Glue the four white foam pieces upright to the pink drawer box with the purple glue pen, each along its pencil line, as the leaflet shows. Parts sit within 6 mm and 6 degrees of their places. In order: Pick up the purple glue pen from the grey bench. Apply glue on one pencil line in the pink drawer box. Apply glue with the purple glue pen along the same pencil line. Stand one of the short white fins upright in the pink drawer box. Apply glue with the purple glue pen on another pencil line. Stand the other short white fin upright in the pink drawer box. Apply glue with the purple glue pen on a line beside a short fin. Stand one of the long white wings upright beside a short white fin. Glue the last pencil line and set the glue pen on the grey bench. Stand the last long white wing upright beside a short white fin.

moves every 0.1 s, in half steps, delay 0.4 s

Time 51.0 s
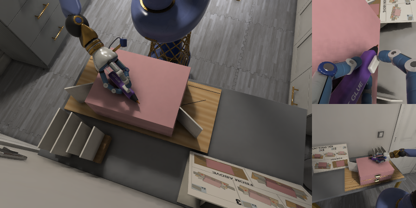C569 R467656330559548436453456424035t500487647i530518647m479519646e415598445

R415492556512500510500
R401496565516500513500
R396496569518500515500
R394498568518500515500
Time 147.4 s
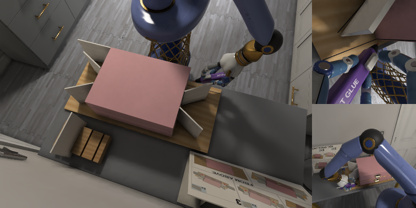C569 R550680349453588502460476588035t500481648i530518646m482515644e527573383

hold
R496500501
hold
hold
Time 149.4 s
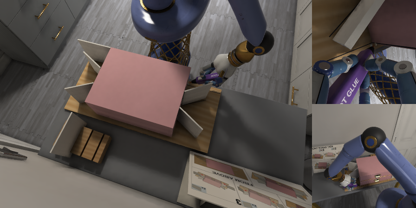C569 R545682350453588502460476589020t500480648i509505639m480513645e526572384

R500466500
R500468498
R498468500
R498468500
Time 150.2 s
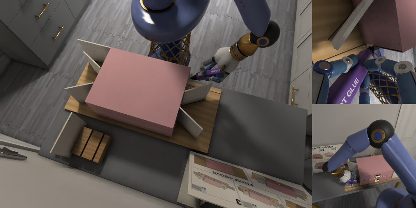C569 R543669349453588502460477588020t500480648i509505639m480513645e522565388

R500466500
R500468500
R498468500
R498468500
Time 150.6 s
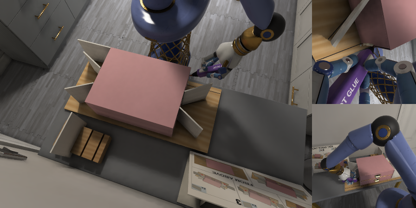C569 R543663349453588502460477589020t500480648i509505639m480513645e520563390

R498470500
R500474500
R500484500
hold
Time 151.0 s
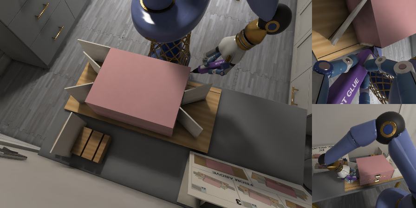C569 R543656349453588502460477588020t500480648i509505639m480513645e518560393

hold
hold
Ri506503499
hold
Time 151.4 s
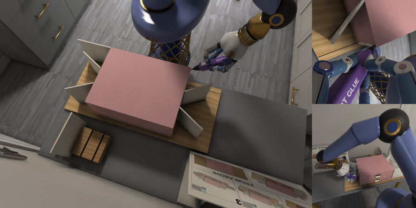C569 R543652348453588502460476588020t500480648i509505639m480513645e518559394

Ri506503499
Ri506504498m512489494
Ri506504498
Ri508505501m510488494
Ri511506503
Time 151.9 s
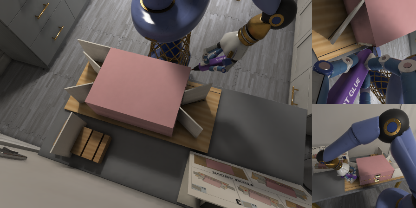C569 R543652348453588502460476588024t500481648i515509638m481514645e518559394

hold
hold
R511480496
R524464492500498502500
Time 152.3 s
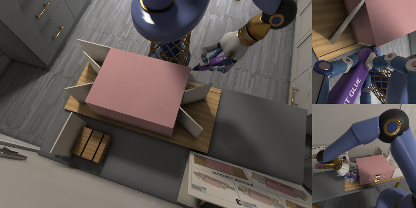C569 R543652348453588502460476588031t500481648i524514638m482514645e518559394

R536458482499486506500
R544462469498470510500
R549478456495450515500
R550500448492432521500
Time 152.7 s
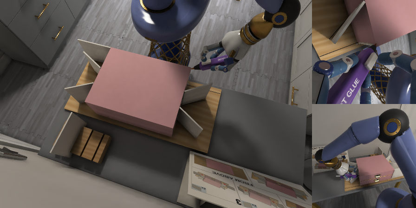C569 R546647347452588501458476588034t500481648i529517640m482515645e519559394

R553524445487424524500
R555546443484418523500
R553566443480416521500
R549580444476416518500
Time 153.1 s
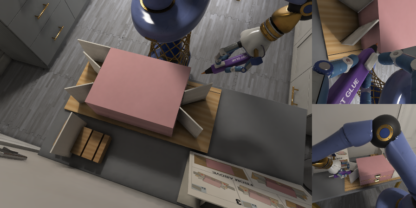C569 R555644338446582482434473570034t500481648i529517640m482515645e526564393

R549586444475416514500
R549588444474416508500
R547592445473414503500
R544594449473418501500
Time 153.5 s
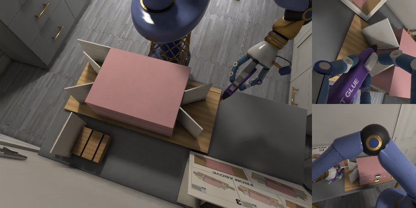C569 R567657324457568441410466527034t500481648i529517640m482515645e534569392

R538590456478426498500
R533584461483434495500
R521576473489452494500e477570439
R511568486493470495500
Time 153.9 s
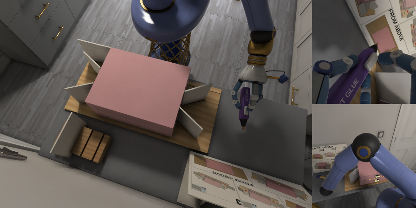C569 R578675310498551414410461479034t500481648i529517640m482515645e538577387

R503552494497484495500
R500540500
R498522500
R498508502
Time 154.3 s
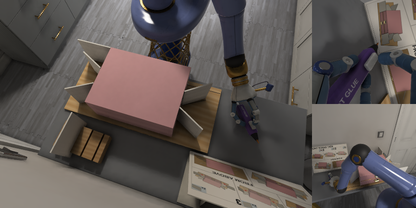C569 R585691303530541414421459453034t500481648i529517640m482515645e536592376

hold
hold
Rt500508497i508505501m508492496
R498498500t500503499i502502500m503497499
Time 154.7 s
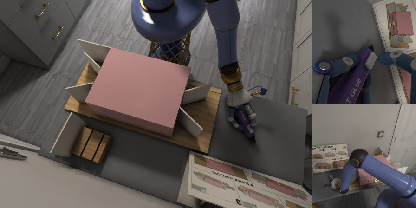C569 R585696303533541415422460451034t500481648i529517640m482515645e536596374

Rt500499500i499499500m499500500
R500494502t500499500i497498500m499500500
R499478508t500498500i499499500m498500500
R493462515t500498500i502501500m498501500
R489446518500502498500t500493499i506503502m494502500
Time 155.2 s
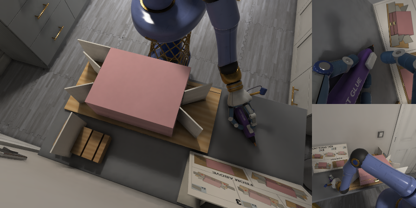C569 R585696303533541415422460451038t500480648i533519640m482516645e536596374

R483434515506504491500t500489499i507504504m493501501
R463416503515514472500t500490499i506504505e437422513
R438404493525524454500i503502504m497499501
R415406485531532439500t500498499i500500502
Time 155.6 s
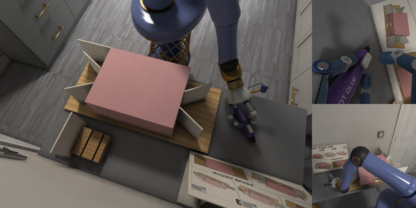C569 R584690305533541415422460451041t500477648i531518640m479517645e535589376

R402414482533538429500i498499501m499500500
R389426482530544426500t500501500i497498501m499500500
R383438483525548427500i496498501e378464523
R377448484523552431500i496498500e386474526
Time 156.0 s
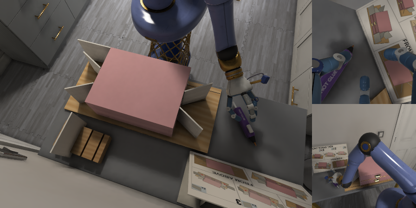C569 R574672306533544416410488458057t500466647i539522646m473517646e517572380

R373456485522556433500i496498500
R372462487522560437500i496497500
R372468487521562441500i496497500
R372474487522566445500i496498500
